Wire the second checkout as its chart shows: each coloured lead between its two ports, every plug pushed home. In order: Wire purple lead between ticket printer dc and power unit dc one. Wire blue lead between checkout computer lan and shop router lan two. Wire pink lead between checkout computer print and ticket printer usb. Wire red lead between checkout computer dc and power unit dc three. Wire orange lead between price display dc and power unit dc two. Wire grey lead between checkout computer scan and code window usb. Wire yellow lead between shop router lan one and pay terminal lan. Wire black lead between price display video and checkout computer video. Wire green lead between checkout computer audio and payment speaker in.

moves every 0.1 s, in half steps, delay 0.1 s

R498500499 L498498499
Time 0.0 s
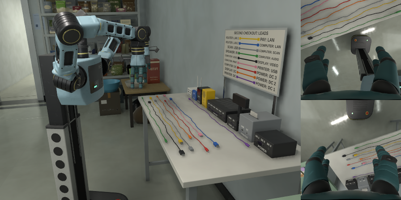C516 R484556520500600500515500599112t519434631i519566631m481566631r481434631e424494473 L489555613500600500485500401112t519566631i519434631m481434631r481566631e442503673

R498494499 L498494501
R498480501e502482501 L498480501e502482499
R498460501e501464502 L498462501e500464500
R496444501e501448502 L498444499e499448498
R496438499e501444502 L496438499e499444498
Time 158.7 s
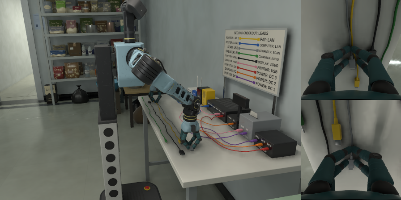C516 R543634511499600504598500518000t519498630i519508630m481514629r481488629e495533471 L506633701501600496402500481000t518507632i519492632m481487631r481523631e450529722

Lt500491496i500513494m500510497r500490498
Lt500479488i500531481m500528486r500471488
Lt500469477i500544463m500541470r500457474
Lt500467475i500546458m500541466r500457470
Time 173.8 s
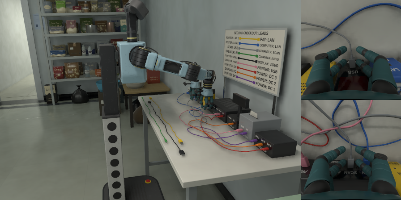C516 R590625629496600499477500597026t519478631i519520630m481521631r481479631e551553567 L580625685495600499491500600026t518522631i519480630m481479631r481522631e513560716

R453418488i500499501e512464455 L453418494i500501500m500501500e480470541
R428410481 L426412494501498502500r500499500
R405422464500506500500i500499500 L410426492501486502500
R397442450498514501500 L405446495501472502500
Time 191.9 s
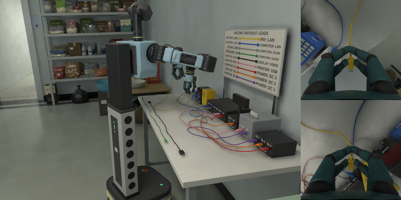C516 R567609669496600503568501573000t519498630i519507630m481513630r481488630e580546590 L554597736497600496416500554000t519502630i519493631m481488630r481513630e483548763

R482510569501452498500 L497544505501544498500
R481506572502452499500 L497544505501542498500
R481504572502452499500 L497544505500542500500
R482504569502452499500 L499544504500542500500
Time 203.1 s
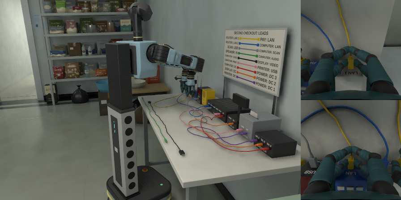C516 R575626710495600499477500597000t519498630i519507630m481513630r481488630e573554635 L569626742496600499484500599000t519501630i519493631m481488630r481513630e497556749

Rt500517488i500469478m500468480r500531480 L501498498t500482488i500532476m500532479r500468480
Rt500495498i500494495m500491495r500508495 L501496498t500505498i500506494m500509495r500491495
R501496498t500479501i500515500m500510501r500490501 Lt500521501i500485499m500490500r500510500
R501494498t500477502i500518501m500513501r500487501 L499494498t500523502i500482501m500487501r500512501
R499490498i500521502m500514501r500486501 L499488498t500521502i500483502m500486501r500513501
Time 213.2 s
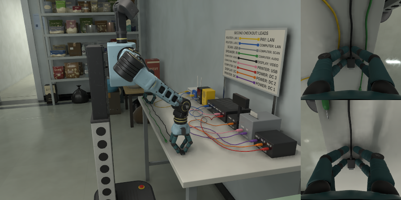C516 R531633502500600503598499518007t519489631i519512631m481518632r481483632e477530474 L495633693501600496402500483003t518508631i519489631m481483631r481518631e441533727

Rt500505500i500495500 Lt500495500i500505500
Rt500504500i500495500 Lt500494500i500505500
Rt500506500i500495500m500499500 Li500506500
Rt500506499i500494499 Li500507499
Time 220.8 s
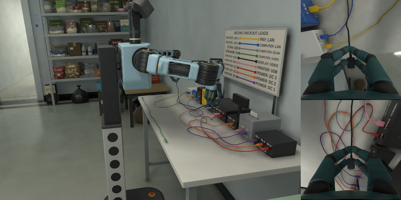C516 R585600570497600504590500544000t519498630i519507632m481516630r481486630e557543497 L551602738500600497400500499000t518500630i519492632m481485630r481515630e483539705

R500520494499464498500 L546536373498510499500
R500522494499464498500 L538528369498524499500
R500520494499464498500 L531520365498536501500
R501520496500464500500 L524512363498544501500
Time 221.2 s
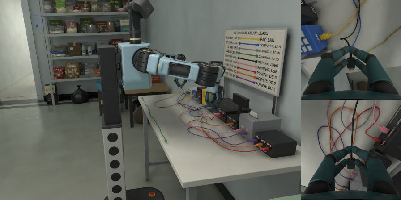C516 R585604569497600504579500562000t519498630i519507632m481516630r481486630e556545497 L559609717500600496400500504000t518500630i519492632m481485630r481515630e485542704

R500520494500464500500 L520506364498546501500e527506492
R500522494500464500500 L518502364498548501500
R500522494500464500500 L518500364500548500500
R500522494500464500500 L518500364500548500500
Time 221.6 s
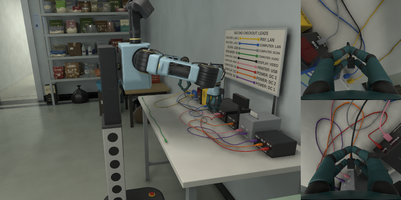C516 R585607569496600503564500577000t519498630i519507632m481516630r481486630e556546497 L563611695499600497404500529000t518500630i519492632m481485630r481515630e488543703

R500520494502464499500 L518502364498548501500
R500520494502464499500 L519502366498548499500
R502520493502464499500 L519500366498546499500
R502520493499464498500 L519500368498546501500e567516465
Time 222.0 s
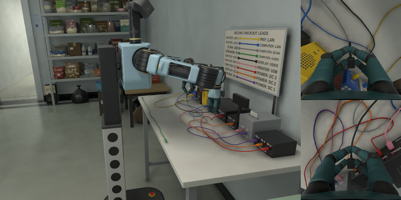C516 R586611568496600502547500588000t519498630i519507632m481516630r481486630e556547497 L567611673498600497416500554000t518500630i519492632m481485630r481515630e496547700

R502522493499464498500 L519500368500546500500
R501522496499464498500e502502506 L522502369500548500500
R501522496500464500500e502502506 L521502367500548500500
R503520495500464500500e502502506 L522502369498548499500
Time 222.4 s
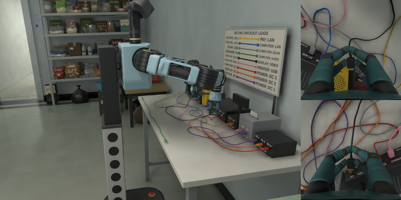C516 R586615567496600501527500596000t519498630i519507632m481516630r481486630e556548498 L570612651497600498434499575000t518500630i519492632m481485630r481515630e508549693

R502520493500464500500e502504506 L522502369498548499500
R502520493500464500500e502502506 L522506371498548499500
R502520493500464500500 L523514373500546500500
R502520493500466500500 L525532381500544500500
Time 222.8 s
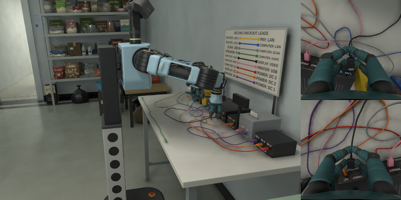C516 R587619566495600500506500600000t519498630i519507632m481516630r481486630e556549499 L574613629496600498457500590000t518500630i519492632m481485630r481515630e520552682

R503522495500466500500 L528550392499542498500
R503528497499472498500 L526564414499530498500
R504532499499480498500 L522562438
R502524499 L513544465
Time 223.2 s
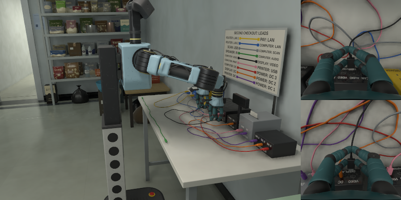C516 R588623565495600499487500599000t519498630i519507632m481516630r481486630e556550500 L579620610495600499480500598000t518500630i519492632m481485630r481515630e530556666

R500512500500494500500 L506522484
hold
L498502501
hold
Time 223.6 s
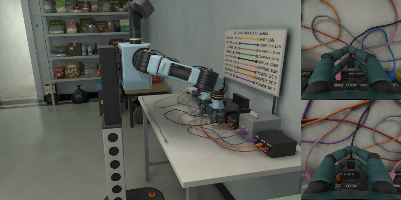C516 R589626565495600499482500598000t519498630i519507632m481516630r481486630e556551500 L581625606495600500482500598000t518500630i519492632m481485630r481515630e531558661

hold
hold
hold
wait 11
R518498505 L519500507500502500500
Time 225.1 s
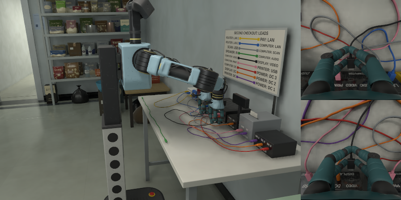C516 R589626565495600499482500598000t519498630i519507632m481516630r481486630e556551500 L581626606496600499482500598000t518500630i519492632m481485630r481515630e531558661

R538500510 L541502512500506500500
R549500511 L552502515500508500500
R546500510 L549502513
R533498507 L536500509499504498500
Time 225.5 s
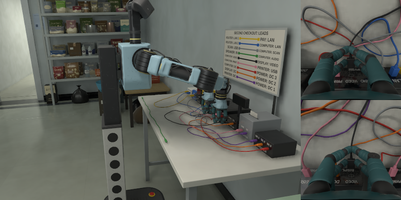C516 R595626567495600499482500598000t519498630i519507632m481516630r481486630e557551504 L587626608495600499485500599000t518500630i519492632m481485630r481515630e532558658

R524496506 L524498506
R516496506501498498500 L516498506
R514498504 L514498504
R509500502 L509500502
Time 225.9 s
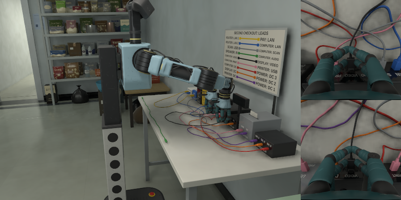C516 R599626568495600499481500598000t519498630i519507632m481516630r481485630e558551508 L592626609495600499486500599000t518500630i519492632m481485630r481515630e534557655

hold
R504500501
hold
hold
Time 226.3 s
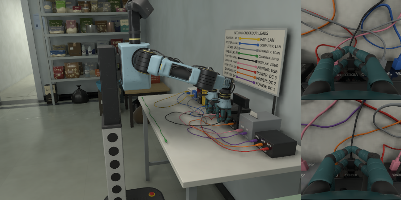C516 R600626568495600500481500598000t519498630i519507632m481516630r481485630e558552508 L593626609496600499486500599000t518500630i519492632m481485630r481515630e534557653

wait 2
R509498502 L509498504
R516498504 L516496504
R520498505 L520496505
R522498504 L522496506
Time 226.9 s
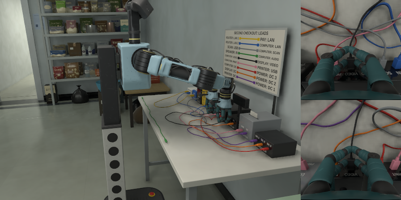C516 R600626568495600500481500598000t519498630i519507632m481516630r481485630e558552509 L593626609495600499486500599000t518500630i519492632m481485630r481515630e534557653

R524500504 L524498506
R522500504 L525500508
R518500503
hold
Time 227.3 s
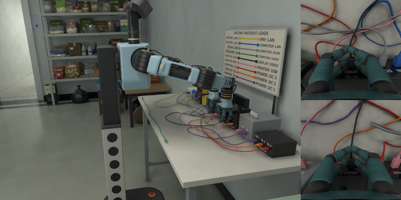C516 R601626568495600499481500598000t519498630i519507632m481515630r481485630e559552511 L595626609495600499486500599000t519500630i519492632m481485630r481515630e535557650

hold
hold
hold
R505500503 L507500502
R494500500 L496500501
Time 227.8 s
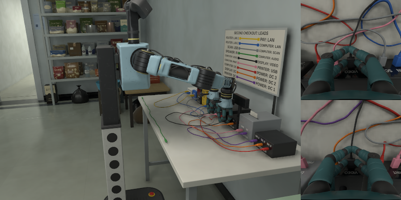C516 R601626568495600499481500598000t519498630i519507632m481515630r481485630e559552512 L595626609495600499486500599000t519500630i519492632m481485630r481515630e535557650

R494500500 L494500500
R494498500 Le499494513
hold
hold
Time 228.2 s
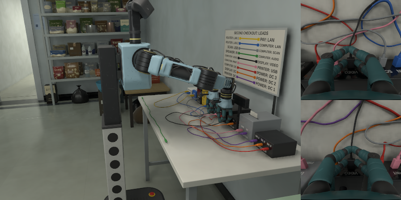C516 R601626568495600500481500598000t519498630i519507632m481515630r481485630e558552509 L594626609495600499486500599000t518500630i519492632m481485630r481515630e535557652

hold
hold
hold
R498498501t499529479i500457462m500458469r500542469 Lt500471478i500544462m500540471r500460471
Rt499519487i500467475m500466480r500533480 L500496500t500482487i500534475m500531481r500468481
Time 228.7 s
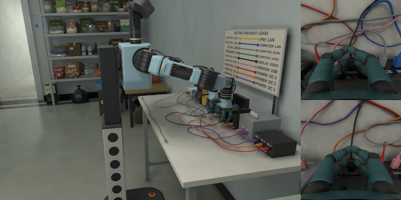C516 R601626568496600500481500598000t519498630i519507632m481515630r481485630e558552509 L594626609496600499486500599000t518500630i519492632m481485630r481515630e535556653

Rt499497497i500493493m500488495r500511495 Lt500504497i500509493m500511495r500489495
R498496501t500481500i500514499m500505500r500494500 Lt500520501i500488499m500494501r500505501
R498494501t500479501i500517500m500508501r500491501 L498494501t500523501i500485500m500491501r500508501
R498490501t500483502m500509501r500491501 L498490501t500520502i500484502m500491502r500508502
R491470498t500493501m500506501 L490468501t500508501r500506501
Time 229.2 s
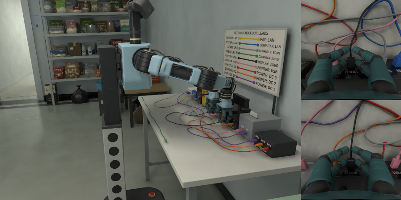C516 R601625568496600500481500598014t519484630i519514630m481519631r481481631e558551509 L594626609496600499486500599013t518516630i519486630m481482630r481519630e535556653

R482448497498500501500m500502500r500498500e504474486 L481444499m500498500r500502500
R463424494e502464468 L457422495
R441416489498502501500r500501500e498460457 L429414493t500499500r500499500
R421426485500508500500 L404422498
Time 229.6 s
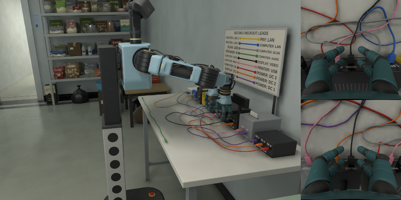C516 R599619567496600499481500598030t519477631i519523631m481524631r481476631e559548506 L592618608496600499486500599031t518524631i519477631m481476631r481524631e534553657

R411442479500516500500 L388440508501498502500
R413462470499526502500 L390464529501484502500
R421476462499536502500 L400482551501470504500
R433488452499542502500 L414496572499460504500
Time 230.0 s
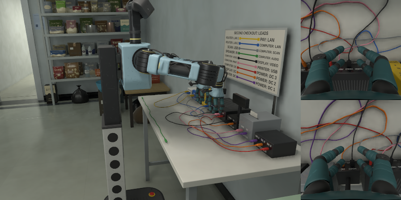C516 R586608564497600500488500599030t519477631i519523631m481523631r481477631e556544495 L576607609498600499484500599030t518524631i519477631m481477631r481523631e530551670

R443498445499544502500 L424502584499456504500
R451502437499544502500 L427506589499454502500e425494581
R455506434501544502500 L430506590501452502500
R456506431501544502500 L432508590501452502500
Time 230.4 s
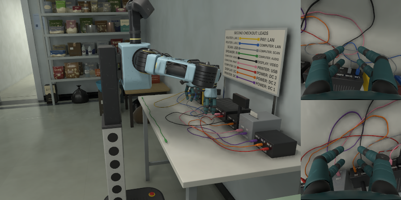C516 R576607556497600500512500599030t519477631i519523631m481523631r481477631e551543485 L563607622497600498461501592030t518524631i519477631m481477631r481523631e518552684

R458508431501544502500 L432508590501452504500
R460506430499544502500 L432508590501454504500
R460508430499544502500 L432508592501454502500
R460506432499542502500 L434506591501454502500
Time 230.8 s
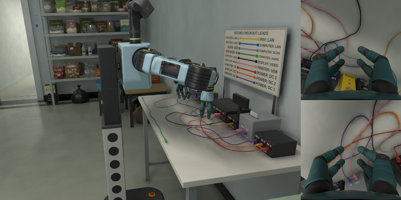C516 R569608544496600502537500593030t519477631i519523631m481523631r481477631e542542473 L552608637497600497438501578030t518524631i519477631m481477631r481523631e503549696

R460506432500542500500 L435506593501454502500
R460506430500544500500 L435506593501454502500
R462508430500544500500 L435506593501454502500
R464508429498544501500 L434506591501454502500
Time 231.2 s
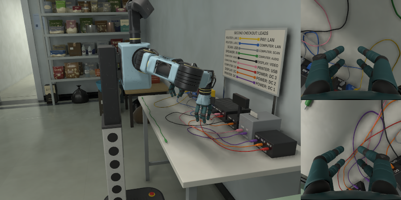C516 R563609533497600503559500581030t519477631i519523631m481523631r481477631e531541464 L541609652498600496419501559030t518524631i519477631m481477631r481523631e485544704

R464508429499542502500 L437506592501454502500
R464506429499544502500 L437506592501454502500
R462506430500544500500 L438506592500454500500
R463506427500544500500 L437506592502454499500
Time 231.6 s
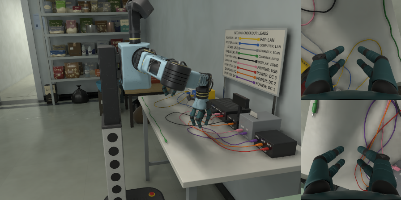C516 R557610521497600503577500563030t519477631i519523631m481523631r481477631e518537457 L531610667498600496407500536030t518524631i519477631m481477631r481523631e467535706

R463506427500542500500 L437506594502454499500e414454480
R463508427498542501500 L437506594502454501500
R463508427498544501500 L437506594500454500500
R465508427498544501500e417478494 L437506594501454502500
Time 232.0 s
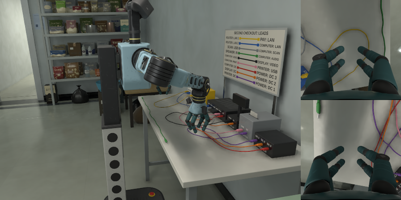C516 R551612509498600504591500542030t519477631i519523631m481523631r481477631e504532453 L521612683500600496400500510030t518524631i519477631m481477631r481523631e452527703

R466506431500542500500e421476499 L440506591500456500500
R476504451500528500500e444486501 L456504566501468502500
hold
hold
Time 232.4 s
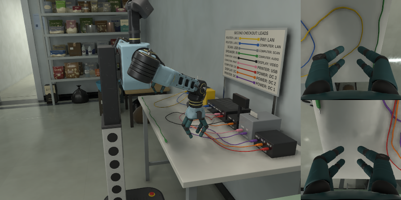C516 R546613498499600504598500520030t519477631i519523631m481523631r481477631e491528453 L511613698501600495401500485030t518524631i519477631m481477631r481523631e444521699

hold
L500498500502500499500
R499500498500502500500
R498500499
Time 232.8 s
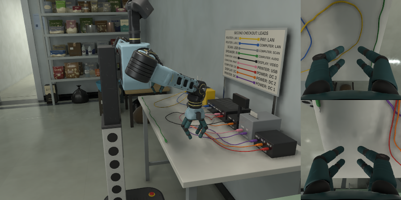C516 R545613497499600504598500518030t519477631i519523631m481523631r481477631e490527453 L510613699500600496402499482030t518524631i519477631m481477631r481523631e443521698

hold
R498500501500500500500
B498503500
B492512500
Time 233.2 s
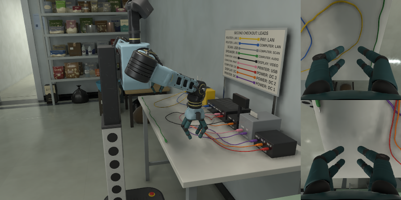C516 R545613497499600504599500517030t519477631i519523631m481523631r481477631e490527453 L510613699501600496402500482030t518524631i519477631m481477631r481523631e443521698

L498500501 B483524500
B475536499
B470544499
B467549499
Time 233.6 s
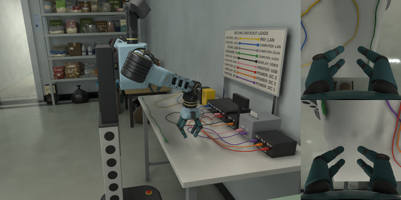C516 R538614504498600505598501517030t519477631i519523631m481523631r481477631e482527460 L504612706500600497402500483030t518524631i519477631m481477631r481523631e435521706

B466549500
B469545500
B475536499
B483525499
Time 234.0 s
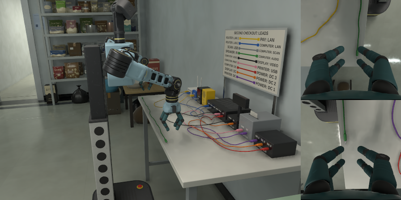C516 R520613522499600504599500517030t519477631i519523631m481523631r481477631e465527477 L485613725501600496402500483030t518524631i519477631m481477631r481523631e419521723

B492513500
hold
hold
hold
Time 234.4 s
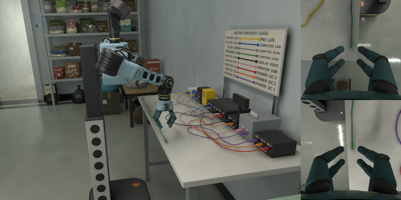C516 R514613528499600504599500517030t519477631i519523631m481523631r481477631e459527483 L480613730501600496402500483030t518524631i519477631m481477631r481523631e413521729

hold
hold
hold
hold
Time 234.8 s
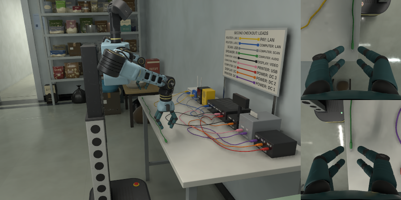C516 R515613527499600504599500517030t519477631i519523631m481523631r481477631e459527483 L481613730501600496402500483030t518524631i519477631m481477631r481523631e413521729

R501500498
hold
hold
hold
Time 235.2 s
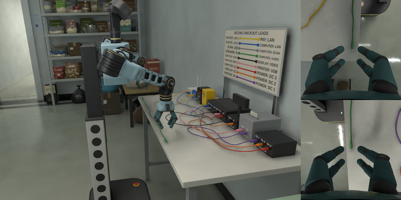C516 R515613527499600504599500517030t519477631i519523631m481523631r481477631e459527483 L481613730501600496402500483030t518524631i519477631m481477631r481523631e413521729

R496534516t500504500i500497500m500496500r500504500 L496536485t500496500i500503500m500503501r500497500
R494570531t500508498i500488497m500488497r500512497 L496572472t500495499i500507498m500506499r500493498
R491594536t500503500i500497500m500497500r500503500 L495596466t500485495i500523492m500521493r500477492
R494594531t500511496i500483494m500483494r500518494 L498594471t500494499i500509498m500508498r500491498
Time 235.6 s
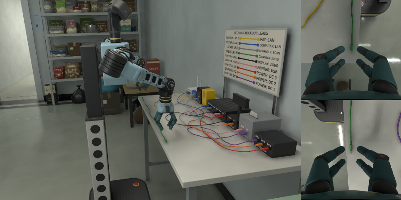C516 R515617529499600504599500517024t519480631i519520631m481520631r481480631e463529483 L480617728501600496402500483026t518521631i519479631m481479631r481521631e415522730

R495578518t500498501i500503501m500503501r500497501 L497578482t500502501i500497501m500497501r500503501
R496558509 L497558490i500489504r500511504
R497534503 L495534495m500492503
hold
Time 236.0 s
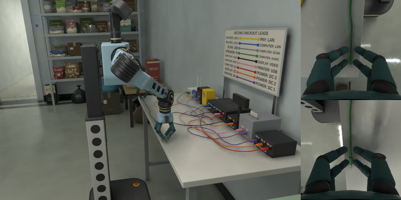C516 R514632533499600504599501517016t519483630i519515629m481515630r481485630e473533483 L480632724500600496402500483017t518518631i519485630m481484630r481515630e422527733

Ri500502501 L498504499
R498502499
Rm500502501r500498501
Rr500497501 L500502500498500501500r500502501
